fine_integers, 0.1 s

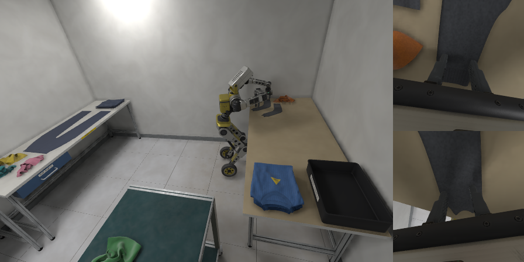R 344 164 836, -1 0 -100, 40 -92 0, 40. L 514 343 837, 0 0 -100, -97 23 0, 40. Base. Camera -172 -1970 1913, -11 84 -54, 99 5 -13
34408,16378,83557,-30724,-6412,86,3994,51390,34312,83651,-19531,24598,79,4043,0,0,0

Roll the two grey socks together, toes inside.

34416,16355,82414,-30726,-6412,75,3994,51377,34323,82573,-19521,24594,56,4043,1,3,0
